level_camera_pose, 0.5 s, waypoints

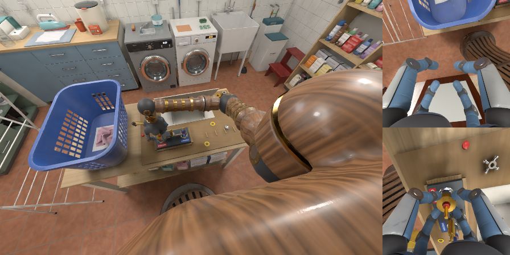R -209 739 394, -1 100 0, 68 1 74, 44, tips 0 -29 178, 30 0 179, 1 35 178, -34 0 178. L -585 339 17, 0 100 0, 67 0 74, 60, tips 0 40 178, 40 0 178, 0 -40 179, -40 0 178. Base. Head -28 58. Camera 1645, 0 85 52, 100 0 0
R448685349499600500568501574044t500500500i500500500m500500500r500500500 L354585254500600500567500574060t500500500i500500500m500500500r500500500 B500500500 E500500

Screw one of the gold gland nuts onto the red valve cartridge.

R448684349500600500545500589050t500497500i503500501m500503501r497500500 Lm500499500
